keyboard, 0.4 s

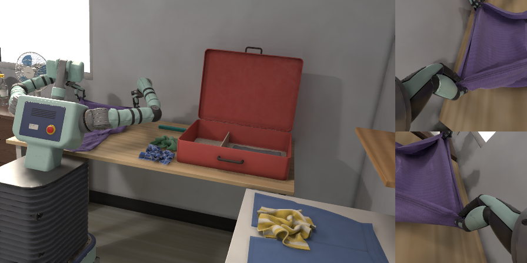R -347 611 2260, 1 100 0, -51 0 86, 0, tips 12 37 103, 14 48 105, 3 48 105. L -735 611 2360, 0 100 0, -86 0 -51, 0, tips 12 -37 102, 15 -49 105, 3 -47 103. Base. Camera 748, 2 31 95, 100 -8 0

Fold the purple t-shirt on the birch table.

R> d4 r31 s21 index 0 -1 -1 middle 0 -1 0 L> a14 r31 s17
